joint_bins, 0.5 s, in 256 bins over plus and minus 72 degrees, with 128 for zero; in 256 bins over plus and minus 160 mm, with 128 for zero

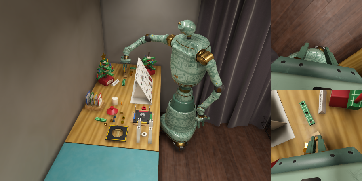R joints 76 74 -96 72 -76 57 -79, 488 -507 879, 31 32 -90, 73 -69 0, 10. L joints -21 27 -38 65 6 -44 -27, 24 339 496, -5 19 -98, 100 2 -4, 54. Torso joints 354. Base. Camera 1319 1329 1954, -39 -73 -56, -88 47 0

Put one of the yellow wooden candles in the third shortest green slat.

134 104 123 121 124 131 126 0 128 128 128 128 128 128 128 125 128 128 128 128
